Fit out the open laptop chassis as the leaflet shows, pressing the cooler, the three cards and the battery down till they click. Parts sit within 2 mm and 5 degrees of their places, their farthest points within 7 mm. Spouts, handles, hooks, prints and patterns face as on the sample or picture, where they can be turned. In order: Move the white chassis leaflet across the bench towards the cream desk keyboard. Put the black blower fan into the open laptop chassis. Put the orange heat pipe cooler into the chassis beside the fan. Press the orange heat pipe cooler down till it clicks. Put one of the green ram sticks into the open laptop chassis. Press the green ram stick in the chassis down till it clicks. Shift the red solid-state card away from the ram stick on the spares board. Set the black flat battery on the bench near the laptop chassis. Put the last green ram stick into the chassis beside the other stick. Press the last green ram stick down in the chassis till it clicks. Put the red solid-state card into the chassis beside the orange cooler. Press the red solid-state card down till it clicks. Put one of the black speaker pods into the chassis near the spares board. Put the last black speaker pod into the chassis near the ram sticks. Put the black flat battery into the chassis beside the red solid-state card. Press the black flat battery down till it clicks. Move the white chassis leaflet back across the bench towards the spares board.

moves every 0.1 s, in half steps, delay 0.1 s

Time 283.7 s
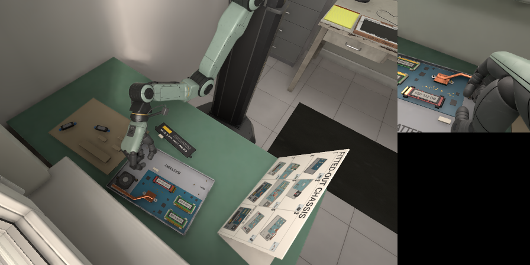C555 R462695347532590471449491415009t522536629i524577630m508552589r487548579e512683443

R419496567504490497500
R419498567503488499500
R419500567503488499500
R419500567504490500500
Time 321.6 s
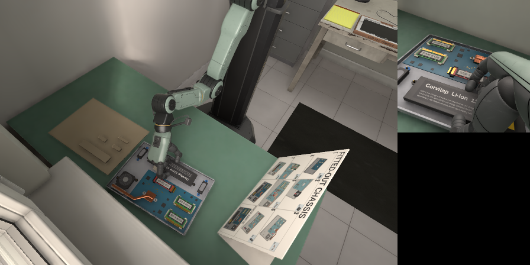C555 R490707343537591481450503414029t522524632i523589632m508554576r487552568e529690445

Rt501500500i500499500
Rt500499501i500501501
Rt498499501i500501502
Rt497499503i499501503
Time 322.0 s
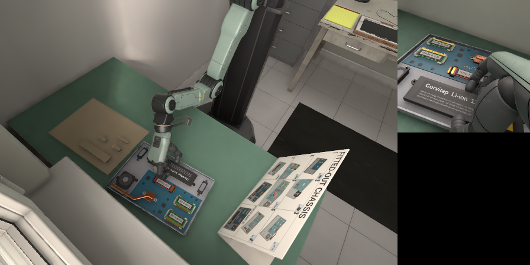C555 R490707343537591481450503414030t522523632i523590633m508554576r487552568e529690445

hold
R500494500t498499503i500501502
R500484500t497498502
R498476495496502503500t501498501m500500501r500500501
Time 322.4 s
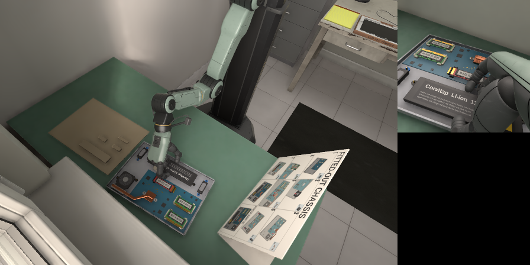C555 R490706344537591481449503414031t520522635i522591636m508554576r487552568e528690444

R491476487490504506500t502498499i499501500m500499506r500498505
R483484476485506508500m500499507r500499506
R476496466485508508500t500499499i499501500m500500507r500499506
R479506470489506508500i499501500m500500507r500499506
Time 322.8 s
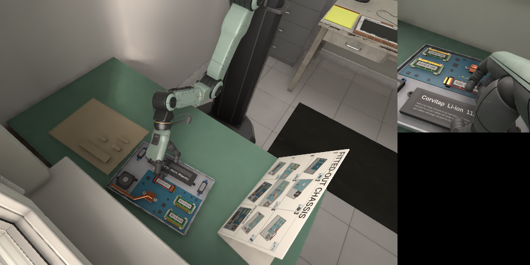C555 R487702339532591473446494416033t521520635i521592636m508553582r487551573e528690444

R488514483494504504500m500499506r500498505
R497524492497502501500t500499500r500498504
R503532495m500500502
R506540496
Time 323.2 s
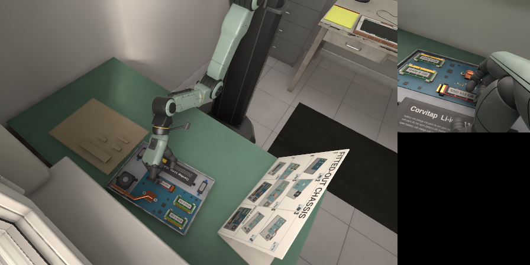C555 R484705335529590469445489417034t522520634i521593636m508552589r487548579e529690444

R508548493t498499502
R507550490
Rt495497503
R505536494t493497504
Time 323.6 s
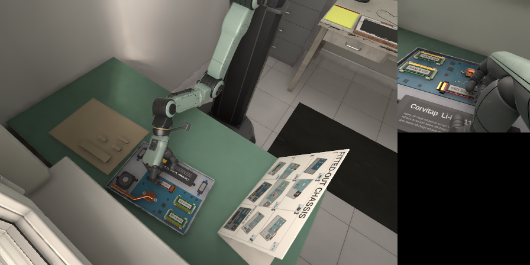C555 R485706335530590469445490417032t525522631i521593636m508553589r487548580e529690444

R504522497t493496505
R500506500t493496506
R499494502t492495505
R498486504t493494504
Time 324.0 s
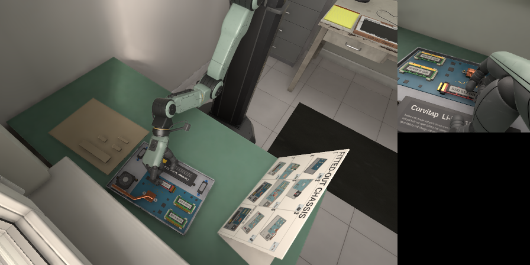C555 R485705335530590470445491417032t523521634i521593636m508553589r487548580e528690444

R498478504t492494503
R499476502t496497501
R500484500t503502498
R503492499t505503497
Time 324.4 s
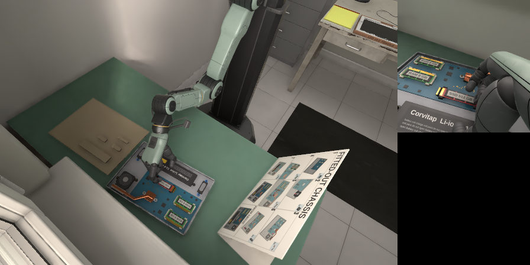C555 R484701336529590469445489417038t515516637i521593636m508553589r487548580e528689443

hold
R500500500t502501499
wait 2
R500498500
R500492500e500492500
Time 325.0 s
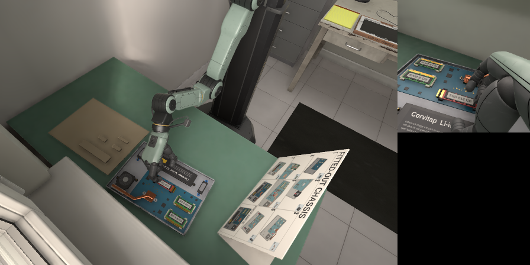C555 R485700335529590469445489417034t520519635i521593636m508553589r487548580e528689443

R500484500e500484500
R500476500e500476500
R500470500e500468500
R500462500e500462500
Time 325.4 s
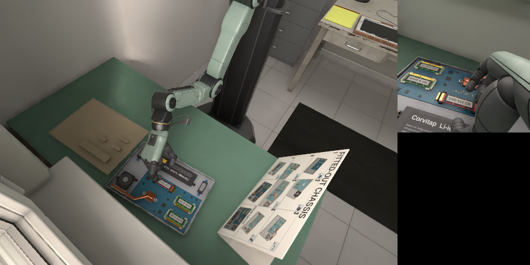C555 R485696335529590469445489417034t521519635i521593636m508553589r487548580e528684443

R500456500e498460499
R500452500e499460497
R500454500e498460499
R500460500e500460500
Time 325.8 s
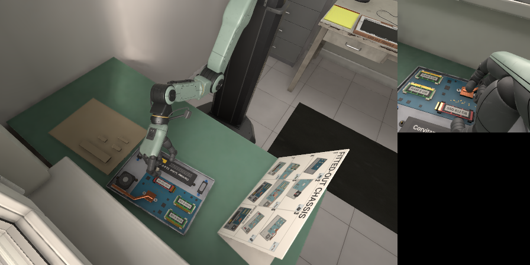C555 R484686335529590469445489417034t521519635i521593636m508553589r487548580e527675443

R500460500e500460500
R500462500e502460501
R500460500e500460500
R502460501e500460500
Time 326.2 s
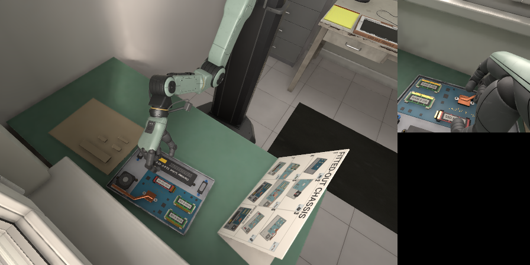C555 R484677335529590469445489417034t521519635i521593636m508553589r487548580e527666443

R500462500e502462501
R500462500e500462500
R500462500e500462500
R500462500e500462500
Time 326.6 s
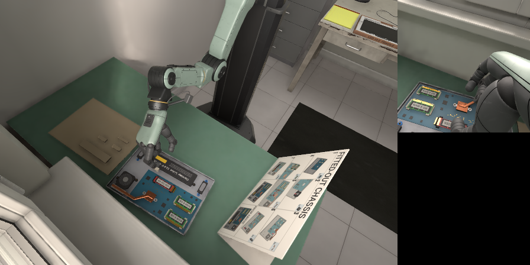C555 R485668335529590469445489417034t521519635i521593636m508553589r487548580e527657443

R500464500e500462500
R500464500e500462500
R500462500e500462500
R500462500e502462501
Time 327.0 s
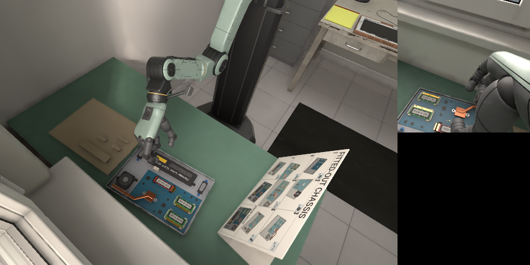C555 R485659335529590469445489417034t521519635i521593636m508553589r487548580e527649443

R500460500e500460500
R500462500e502460501
R500460500e500460500
R502460501e500460500
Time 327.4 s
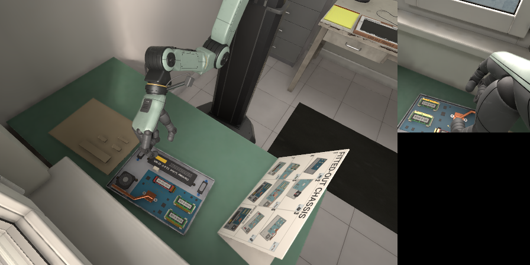C555 R484650335529590469445489417034t521519635i521593636m508553589r487548580e527640443

R500460500e500460500
R500462500e500460500
R500460500e500460500
R500460500e500460500
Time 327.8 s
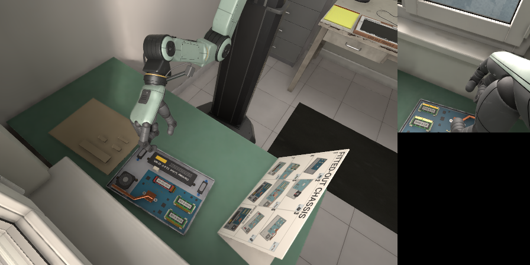C555 R485643335529590469445489417034t521519635i521593636m508553589r487548580e528633443

R500458500e500460500
R500460500e500460500
R500462500e500460500
R500464500e501460503
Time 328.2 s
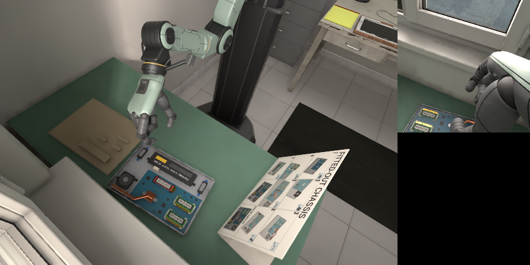C555 R485632335529590469445489417034t521519635i521593636m508553589r487548580e528622443

R500468500e503460504
R499474502e503466504
R499484502e501480503
R500492500
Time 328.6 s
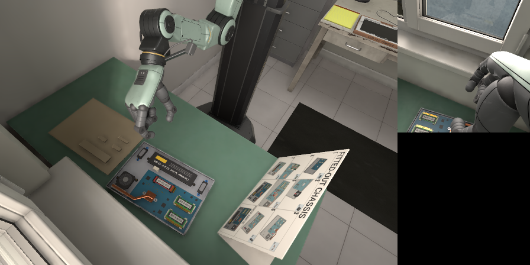C555 R484626336529590469445489417034t521519635i521593636m508553589r487548580e528614443

hold
hold
hold
hold
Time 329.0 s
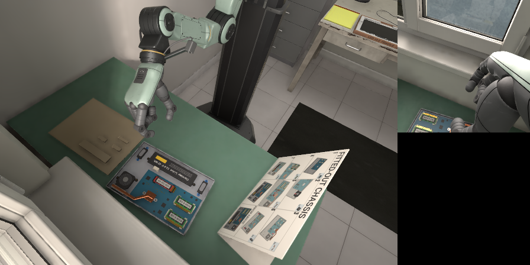C555 R485625335529590469445489417034t521519635i521593636m508553589r487548580e528614443

Rt500499501i500502502m500500501
Rt501493508i500510509m499501516r500499507
Rt501483513i503521513m498516541r499505534
Rt497475511i504523510m497552554r497531559
Rt498479505i506516504m498561540r493571554
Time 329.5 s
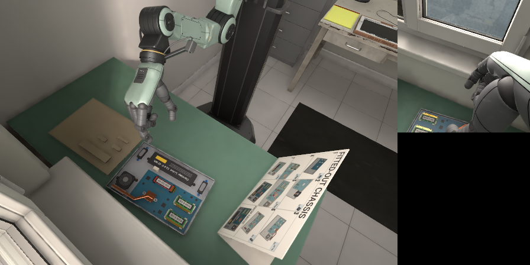C555 R484625335529590469445489417073t521501648i523616650m506571634r485554618e528614443

Rt500487500m499548515r497569528
Rt501494499i503505499m500523501r501544504
Rt500497499i501503499m500513500r503516498
hold
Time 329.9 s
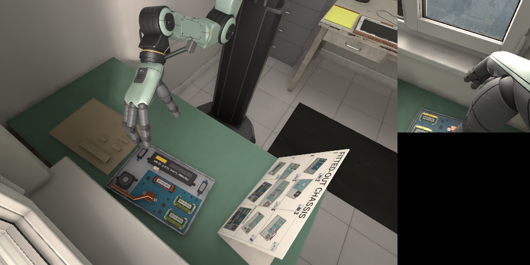C555 R484625335529590469445489417115t520488648i527625649m505622650r483624646e528614443

hold
hold
hold
R508496497502496501500t500507501i500495501m500498500r500499500
R516492494504490502500t500510501i500492501m500495500r500495500
